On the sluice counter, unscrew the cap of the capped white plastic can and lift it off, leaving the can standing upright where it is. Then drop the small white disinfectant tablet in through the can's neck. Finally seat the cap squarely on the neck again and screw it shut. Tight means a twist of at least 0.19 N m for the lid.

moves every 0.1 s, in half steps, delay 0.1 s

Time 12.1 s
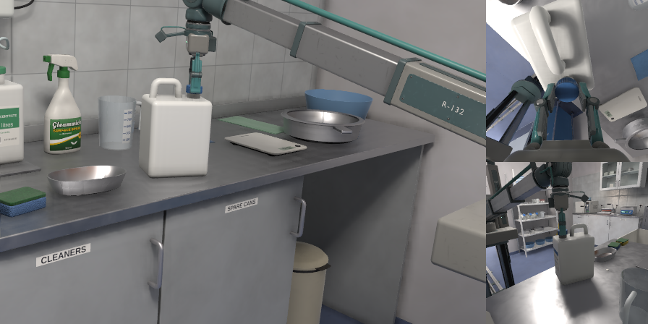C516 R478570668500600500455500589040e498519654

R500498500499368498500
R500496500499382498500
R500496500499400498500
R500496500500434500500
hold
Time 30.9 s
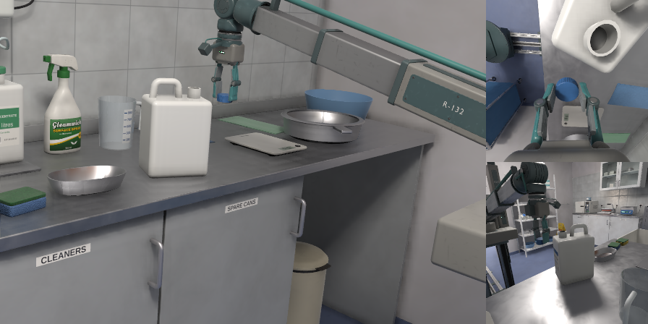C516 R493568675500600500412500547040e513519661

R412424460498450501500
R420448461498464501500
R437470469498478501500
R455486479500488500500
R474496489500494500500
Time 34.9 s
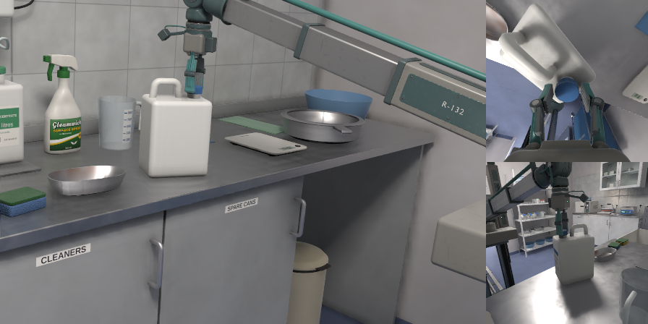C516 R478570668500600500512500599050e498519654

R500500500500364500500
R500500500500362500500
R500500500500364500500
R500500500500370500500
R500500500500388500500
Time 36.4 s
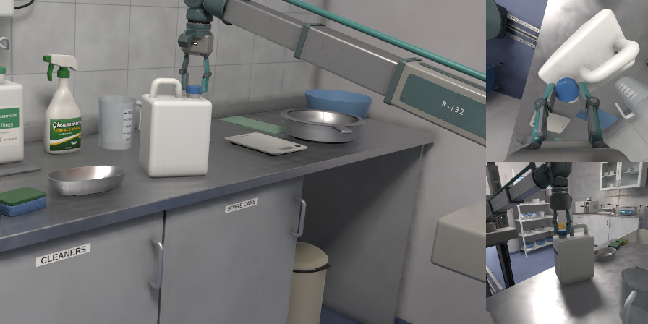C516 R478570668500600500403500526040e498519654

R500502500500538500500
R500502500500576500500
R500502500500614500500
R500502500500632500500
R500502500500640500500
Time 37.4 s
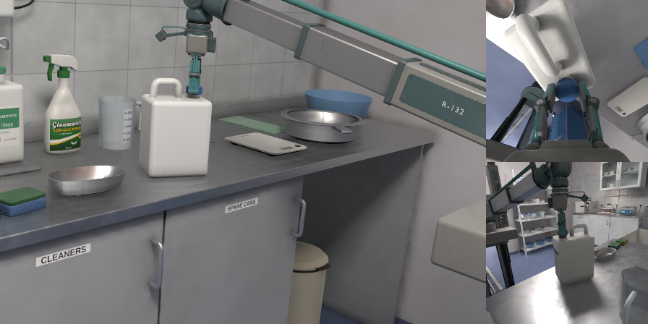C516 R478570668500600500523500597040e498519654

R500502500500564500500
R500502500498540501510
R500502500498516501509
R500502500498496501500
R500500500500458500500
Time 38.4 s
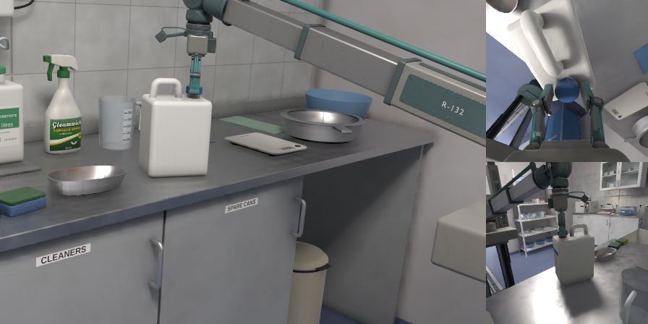C516 R478571668500600500474500597049e498520654

R500498500500362500500
R500498500500368500500
R500500500500388500500
R500500500501410502500
R500500500501438502500
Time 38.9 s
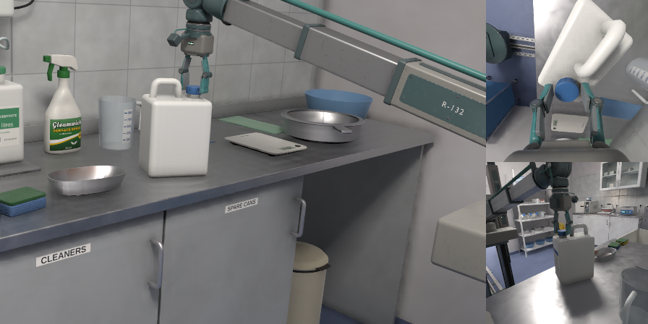C516 R478571668500600500410500543049e498519654

R500500500500462500484
R500500500500484500500
R500500500500504500500
R500502500500534500500
R500502500500566500500
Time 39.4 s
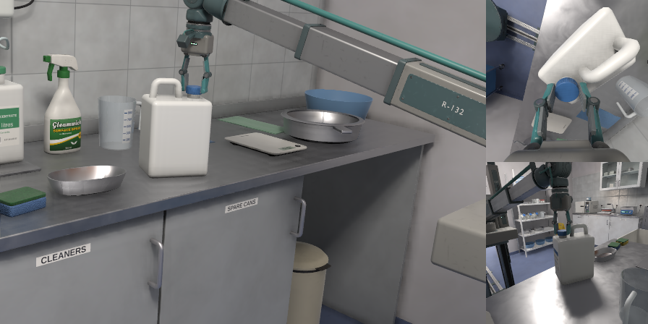C516 R478571668500600500405500532040e498519654

R500502500500594500500
R500504500500612500500
R500504500500620500500
R500504500500618500500
R500504500500604500500
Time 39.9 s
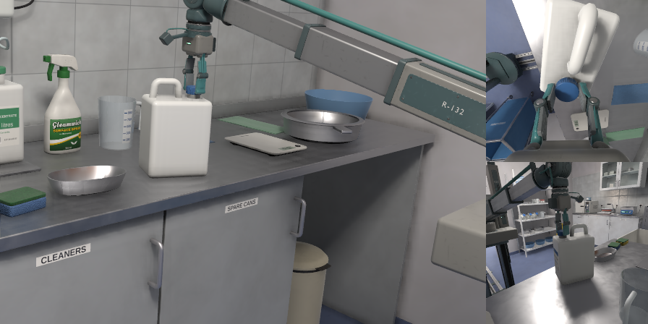C516 R478571668500600500459500591040e498520654

R500504500500582500500
R500504500500554500500
hold
hold
hold
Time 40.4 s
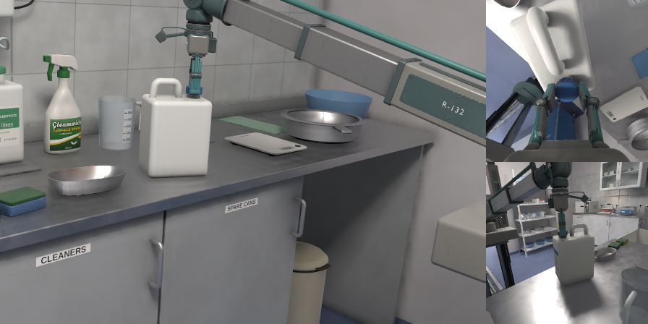C516 R478571668500600500487500599040e498520654

hold
R500500500500500500500
hold
hold
hold
R500500500500500500514
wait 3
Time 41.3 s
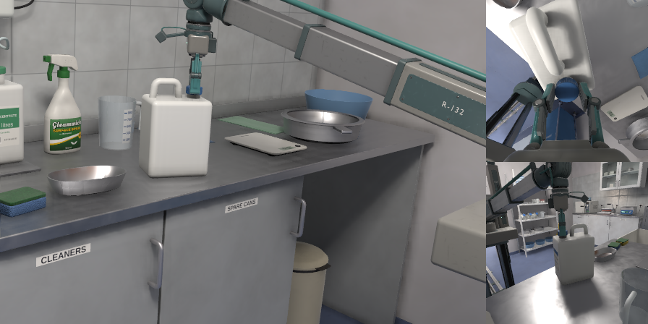C516 R478571668500600500487500599053e498520654

hold
R500486500
R502468499500502500506
R510440493505502508500
R523416485513502520518
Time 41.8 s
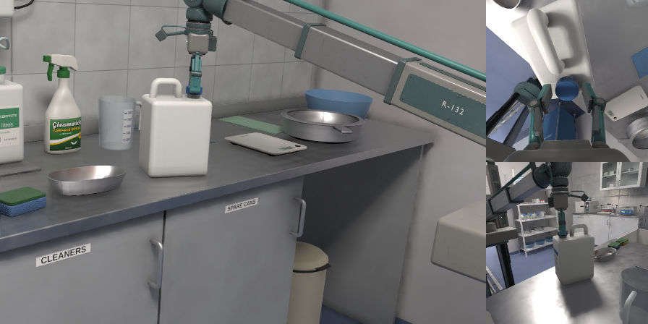C516 R478567668499600501488499599061e499516654

R541404471523500532500
R554402462530500543515
R555414460529500541500
R551430465526500536500
R539448472518500524500
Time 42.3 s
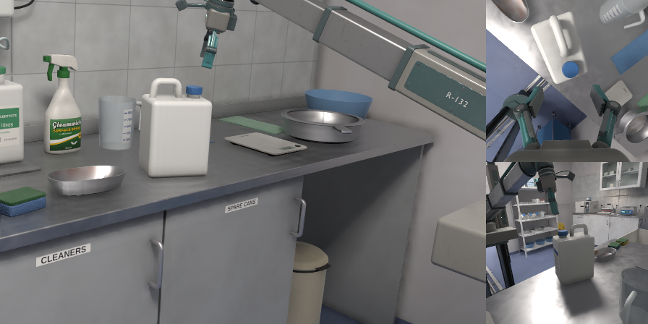C516 R488548662474595518491479597081e522503638

R527466480510500515500
R516480487505500508500
R508490495502500503500
hold
hold
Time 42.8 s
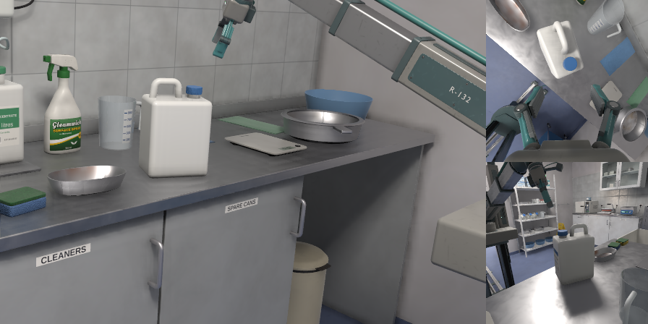C516 R492544659468592523493474596081e529501633

hold
hold
hold
hold
hold
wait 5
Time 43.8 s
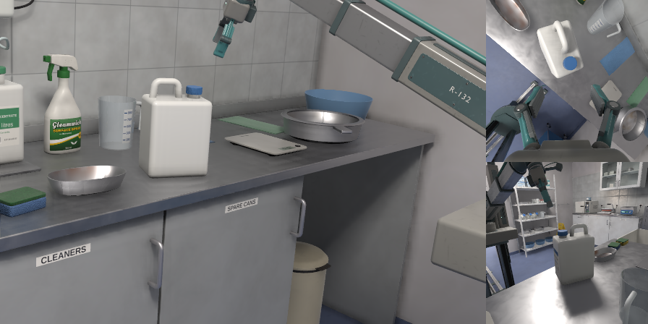C516 R492543659468592523492474596081e529501633

hold
hold
hold
hold
hold
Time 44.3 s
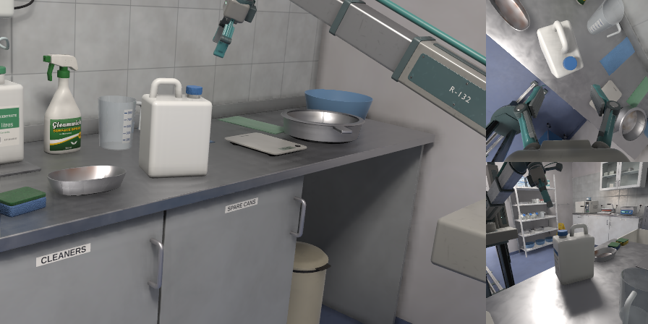C516 R492543659468592523492474596081e529501633

done
